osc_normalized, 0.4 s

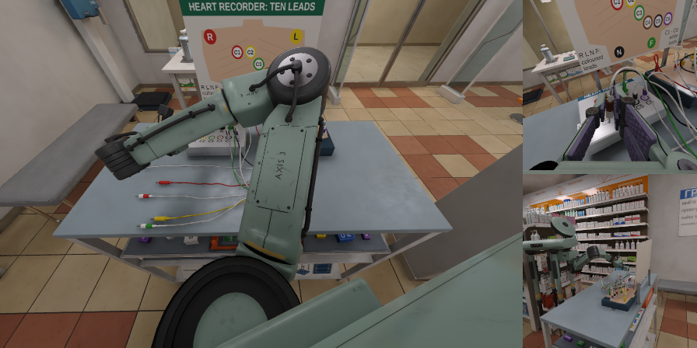R 748 -3 1021, 75 -59 -30, -65 -74 -17, 10. Base. Camera 228 -27 1344, 60 -23 -76, -36 -93 0

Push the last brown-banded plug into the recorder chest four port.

[0.130, -0.314, -0.149, -0.438, -0.122, 0.124, 1.00, 0.000, 0.000, 0.000]
